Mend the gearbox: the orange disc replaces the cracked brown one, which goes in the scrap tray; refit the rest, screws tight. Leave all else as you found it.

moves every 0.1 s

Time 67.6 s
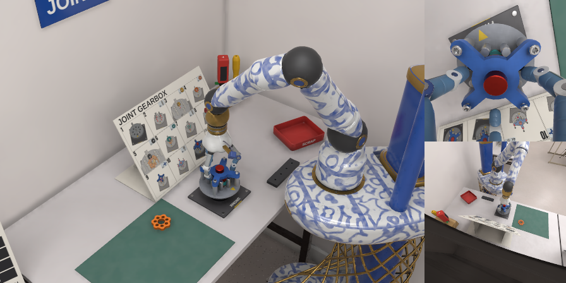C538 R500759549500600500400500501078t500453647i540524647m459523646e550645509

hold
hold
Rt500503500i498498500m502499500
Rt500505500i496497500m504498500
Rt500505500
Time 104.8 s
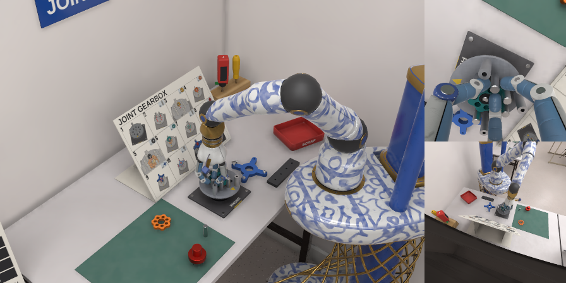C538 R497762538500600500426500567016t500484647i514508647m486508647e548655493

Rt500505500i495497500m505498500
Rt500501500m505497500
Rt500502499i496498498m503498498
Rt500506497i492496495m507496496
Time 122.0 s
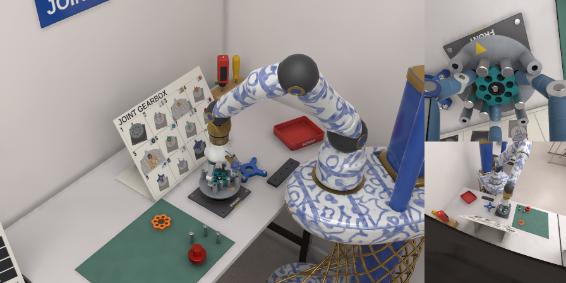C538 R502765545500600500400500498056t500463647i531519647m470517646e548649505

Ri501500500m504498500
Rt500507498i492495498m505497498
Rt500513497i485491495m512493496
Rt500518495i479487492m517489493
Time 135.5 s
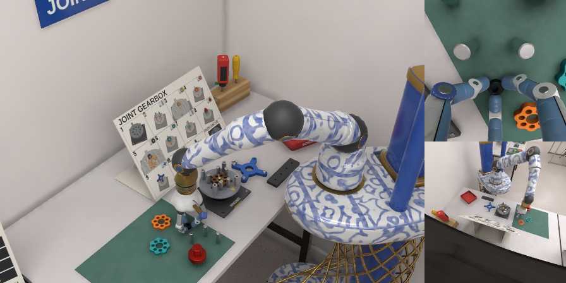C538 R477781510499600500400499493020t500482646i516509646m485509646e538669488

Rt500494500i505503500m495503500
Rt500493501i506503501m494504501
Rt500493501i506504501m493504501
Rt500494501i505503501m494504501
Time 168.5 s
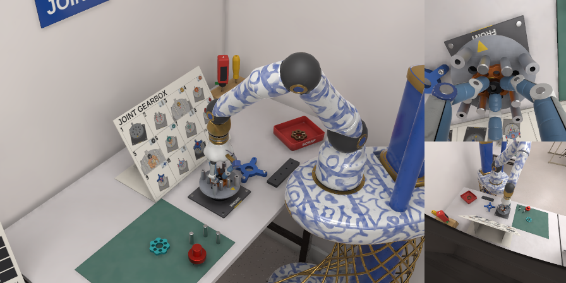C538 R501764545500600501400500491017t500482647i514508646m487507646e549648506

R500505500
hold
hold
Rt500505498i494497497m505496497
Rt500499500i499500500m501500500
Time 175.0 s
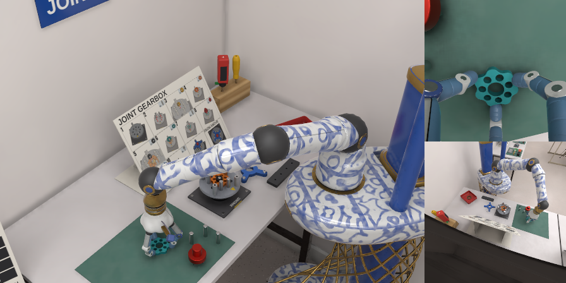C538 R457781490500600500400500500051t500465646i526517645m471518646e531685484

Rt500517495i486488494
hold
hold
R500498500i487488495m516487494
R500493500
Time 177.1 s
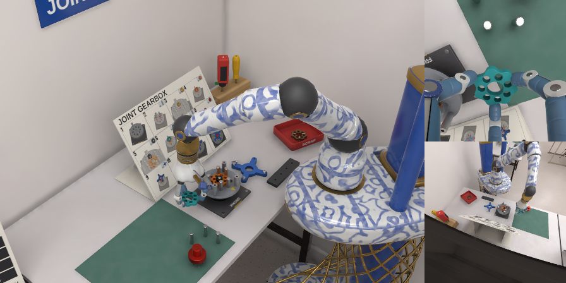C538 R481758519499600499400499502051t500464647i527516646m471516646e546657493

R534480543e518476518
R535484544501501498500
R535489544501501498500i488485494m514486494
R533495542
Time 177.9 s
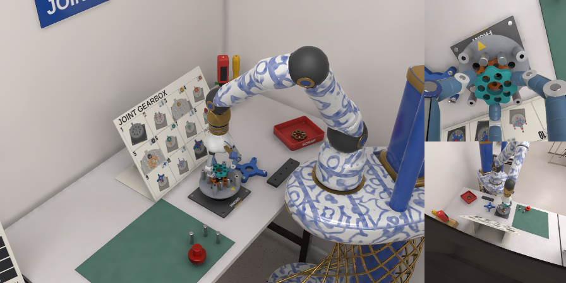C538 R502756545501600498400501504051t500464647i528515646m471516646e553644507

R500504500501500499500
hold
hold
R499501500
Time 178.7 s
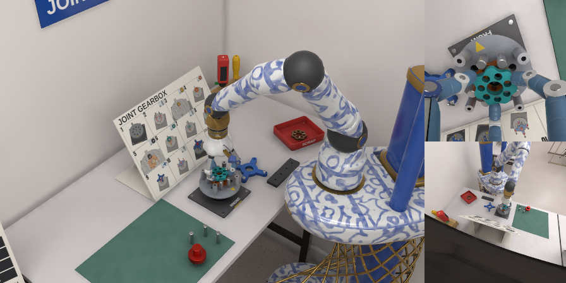C538 R501760545502600499400502505051t500464647i528515646m471516646e551646506

R500508500
R500508501
R501509500
R501509500
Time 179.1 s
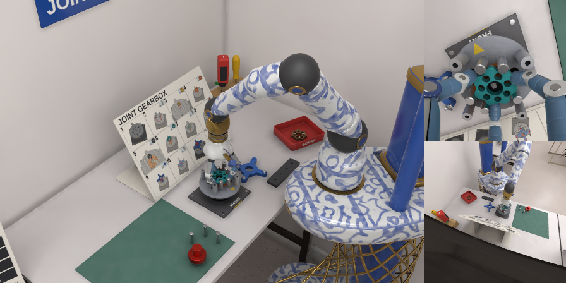C538 R501763545502600499400502505052t500464647i528515646m471516646e548648505

R500507500
R499504500
hold
Ri490485495
hold
Rt500515496i491491497m509491497
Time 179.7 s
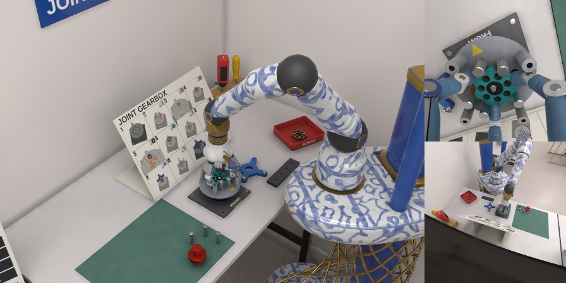C538 R501765545501600499400501505052t500463647i528515646m471516646e547649505

Rt500505499i497497499m503496499
Rt500499500i500501500m499500500
Rt500499500i501501500m499500500
Rt500499500i502501500m498501500
Rt500498500i502501500m498501500
Rt500497500i504501500m496502500
Rt500496500i503501500
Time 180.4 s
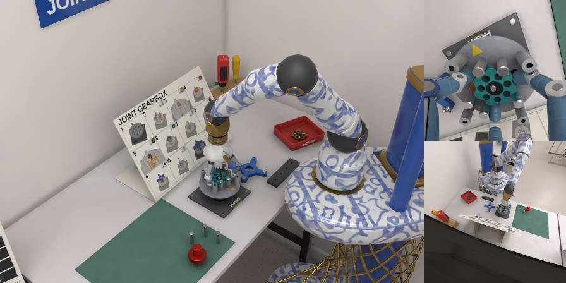C538 R501765545501600499400501505058t500460647i531517647m468518646e547649505

Rm498501500
R501500500
hold
hold
Rt500497500
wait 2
R501490499
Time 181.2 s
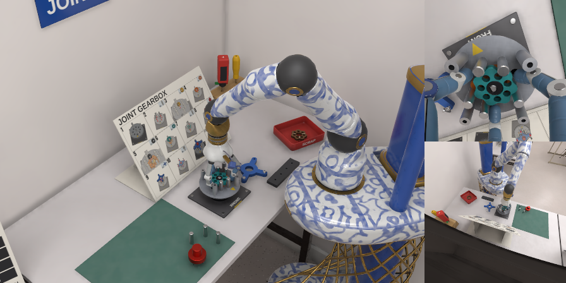C538 R501765545502600499400502505063t500458647i533518647m466519646e547649505

R500480499
R498474496500501500500t500500499i502501500
R496474490501503500500t500503500i497499500m502499501
R490481475501503500500t500509500i492496500m507497501
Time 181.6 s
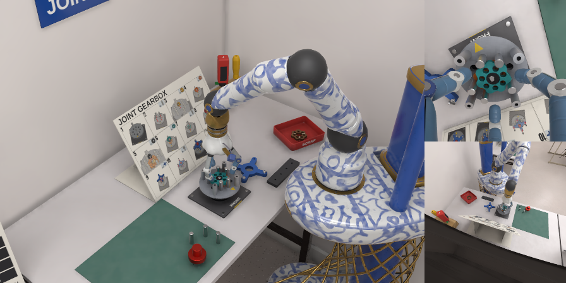C538 R501756543501600499400501506064t500457646i533518647m467519646e553645505

R484490460500504500500t500512500i489495500m510495500e508506478
R481500452500504500500t500512500i489494500m511494500
R480505451500504500500t500513500i490495500m511494500
R481508452500504501500t500512500i495497500m505497500
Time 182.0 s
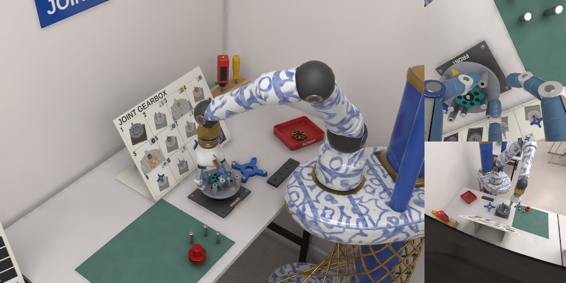C538 R493754525501600500401501512037t500471647i521512647m478513647e555649495

R481510452499503501500t500505500i495498500m505497500
R481512452499503501500t500506500m503498500e495520476
R481514454500504501500t500503499i494497498m506496498
R483518456500504501500t500502500i499499500m502499500
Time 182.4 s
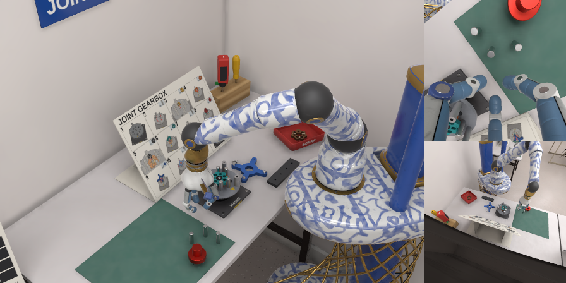C538 R485759505501600501401501517024t500479647i517510647m483510647e554657485

R485520462499503501500t500501500
R491520476499502501500
R496518490
R499512498
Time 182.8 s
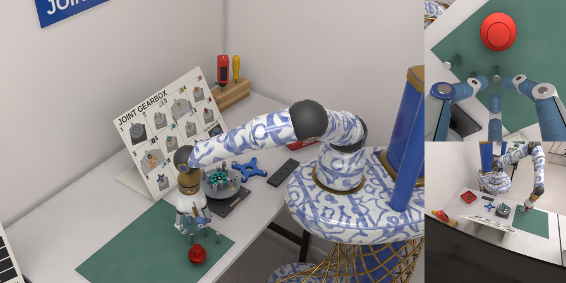C538 R481767494500600501402500520023t500480647i516509647m483510647e551664480

hold
hold
R500499501500501500500
hold
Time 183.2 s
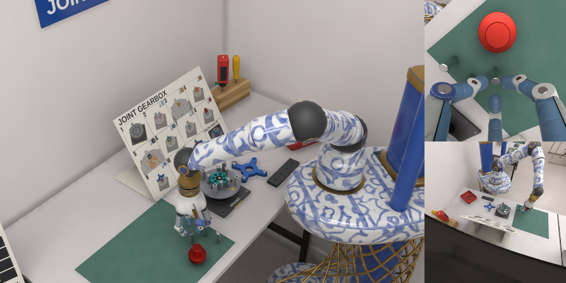C538 R481768494500600500402500521023t500480647i516509647m483510647e550665480

R500500500
R500501500
R500506500
R500512499499499500500
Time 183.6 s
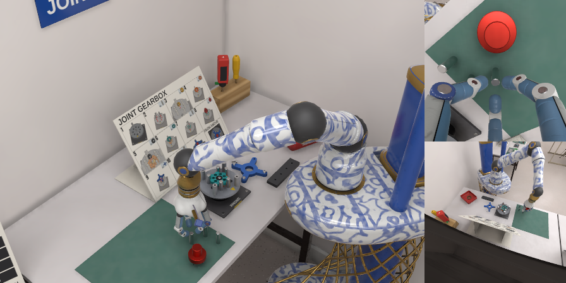C538 R481769494500600500402500521023t500480647i516509647m483510647e550665480

R500514499
R500511500500500500500
R500506500
hold
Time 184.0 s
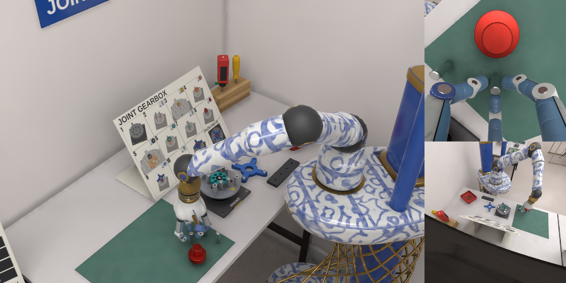C538 R481773494500600500402500521023t500480647i516509647m483510647e548667480

hold
Rt500503500i497498500m503498500
Rt500505500i495497500m505497500
Rt500505500
Rt500505500i495497500m505497500
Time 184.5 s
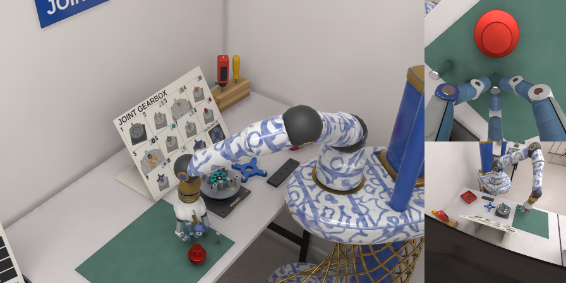C538 R481773494500600500402500521013t500485647i512507647m488507647e548667480

Rt500505500i495497500m505497500
Rt500505500i495497500m505497500
Rt500504498i494497497m506496497
Rt500511494i485491490m515491490
Rt500518489i477487482m523487482
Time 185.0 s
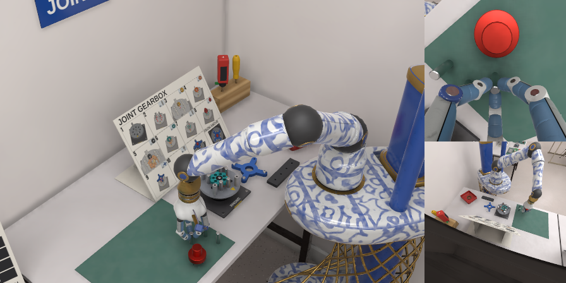C538 R481773494500600500402500521008t500487647i510506647m490506648e548667480

Rt500519488i476486481m524487481
Ri477487482m523487482
Rt500518489m523487483
hold
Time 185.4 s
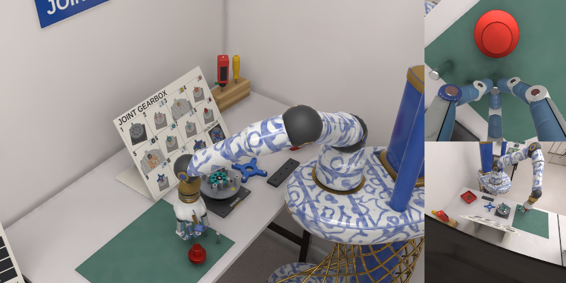C538 R481773494500600500402500521007t500488646i510506646m491505646e548667480

hold
R500495500
R500491500
R500487500e505496499
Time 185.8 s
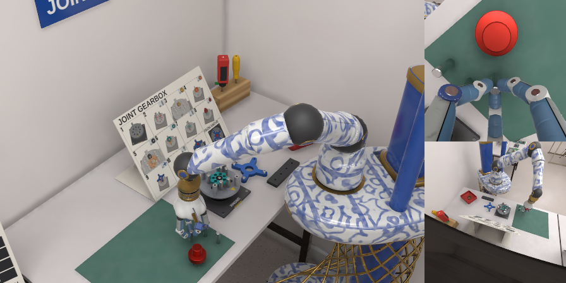C538 R481771494500600500402500521007t500488646i510506646m491505646e549666480

R500486500
R500490500
hold
hold
hold
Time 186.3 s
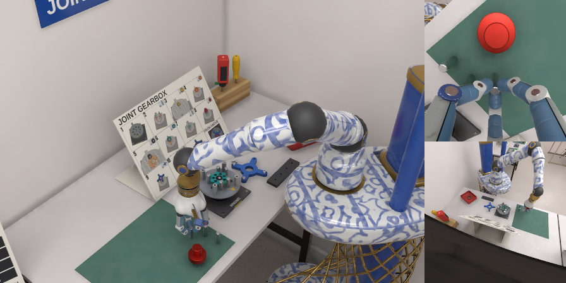C538 R481768494500600500402500521007t500488646i510506646m491505646e550665480

R502494508
R505488518
R507481529
R509477536
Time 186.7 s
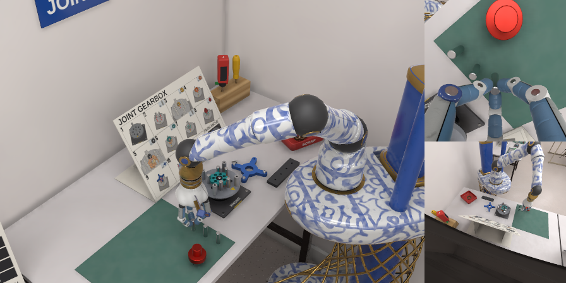C538 R482764500500600500402500521007t500488646i510506646m491505646e551661483

R510474540
R511473542e507481518
R511474542e507483518
R511475543i478486483e506483519
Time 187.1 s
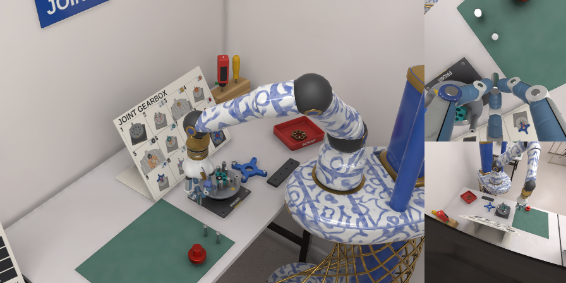C538 R487753517500600499402500521007t500488646i510506646m491505646e554652492

R511479545e503485520
R511484548e500488521
R512492549e496492521
R512498548e493494520
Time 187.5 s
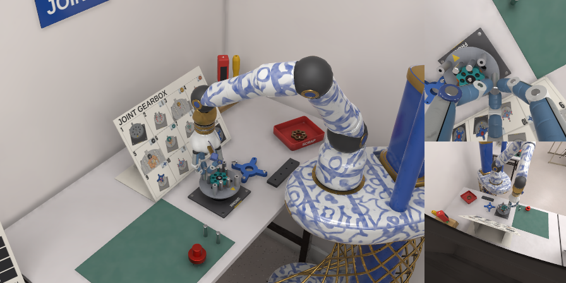C538 R492746537500600499402500521007t500488646i510505646m491505646e554646501

R511506541e490498516
R508511531e488502511
R504516517
R501516506
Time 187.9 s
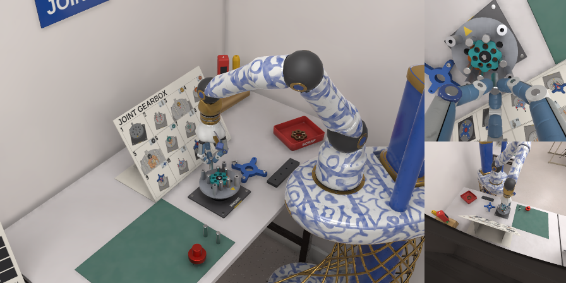C538 R495751550500600499402500521007t500488646i510505646m491505646e550647506

R500510501
hold
hold
hold
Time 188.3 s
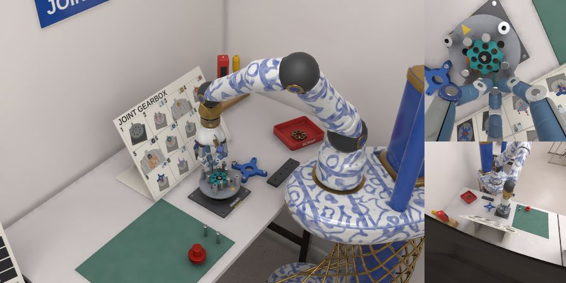C538 R495753550500600500402500521007t500488646i510505646m491505646e548648506

R500501499
R499503499501499501500
R500506500
R500508500500500500500
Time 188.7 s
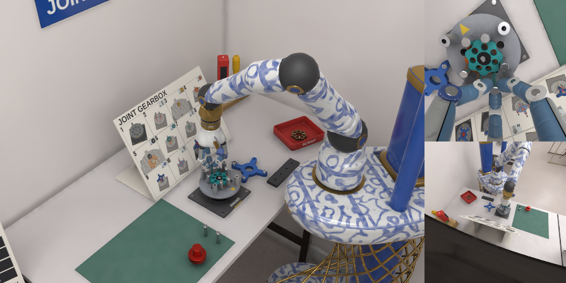C538 R495755550499600501402499520007t500488646i510505646m491505646e548648506

R500509500
R500509500
R501509500
R500509500
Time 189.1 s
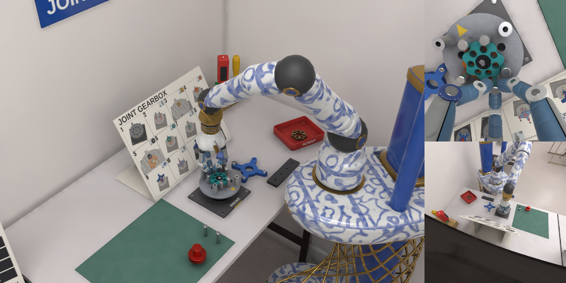C538 R495759550500600500402500520007t500488646i510505646m491505646e546649506

R500509500
R500508500
R500505500
hold
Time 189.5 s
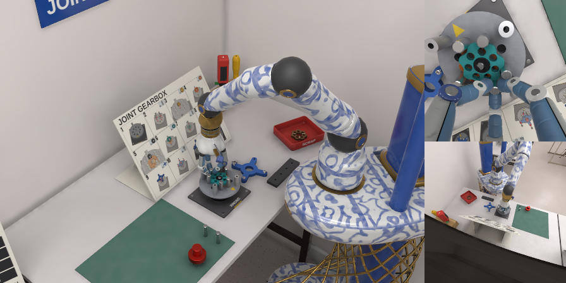C538 R495762550500600500402500520007t500488646i510505646m491505646e544651506

R500500500
hold
Rt500514493i483488488m517490489
Rt500505498i494496497m506497497
Rt500499500i501500500m499500500
Rt500499500i501501500m499501500
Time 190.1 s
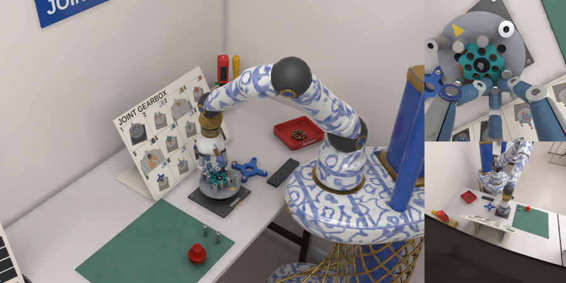C538 R495762550500600500402500520009t500487647i511506647m490506647e544651506

Rt500498499i501501499m499501499
Rt500498499i501501499m499501499
Rt500495500i505503500m495503500
Rt500495500i506503500m494503500
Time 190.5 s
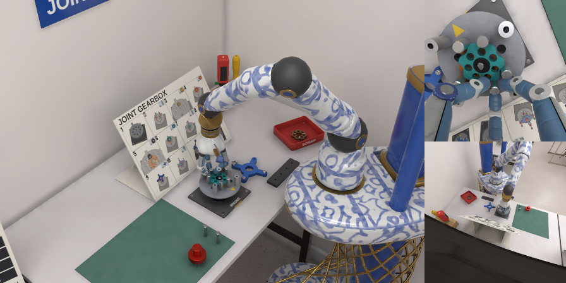C538 R495762550500600500402500520014t500484646i513507646m488507646e544651506

Rt500497500i505502500m495503500
Rt500499500i502501500m498501500
hold
Ri501500501
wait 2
R500489500i501500500
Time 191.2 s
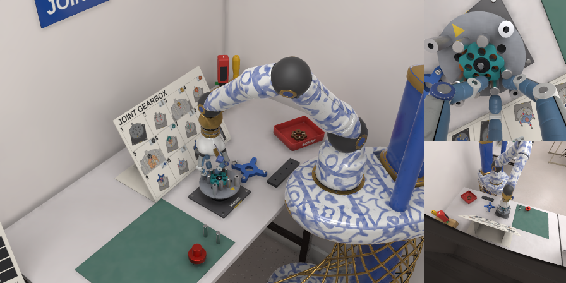C538 R495762550500600500402500520023t500481646i517510647m483510646e544651506

R500479497500502500500
R502477482500507500500e519492487
R504482465500512500500i499500500e523495477
R505490452500514500500e525499472
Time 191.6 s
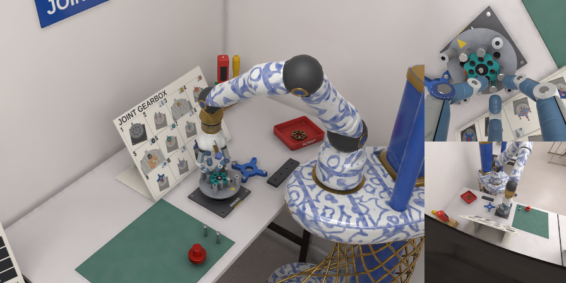C538 R496754543499600500404499529023t500481646i518510647m483510646e551648501

R506499446500513499500
R506505444500513499500
R505507444500513500500
R505511445499513500500e517511472
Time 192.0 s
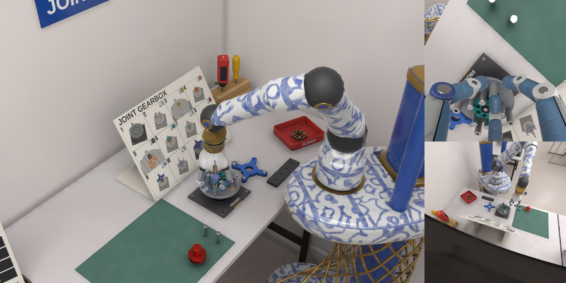C538 R498755520500600501412499547023t500481646i517510647m483510646e561649490

R506516445499513500500e515515471
R505520448499512500500e512517473
R505522453500511500500
R504522469499509500500
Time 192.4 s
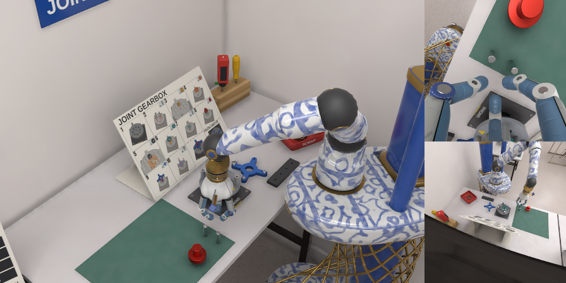C538 R500762499500600501421500562023t500481646i517510647m483510646e566657478

R502521484499507500500
R501513495
hold
R500500501
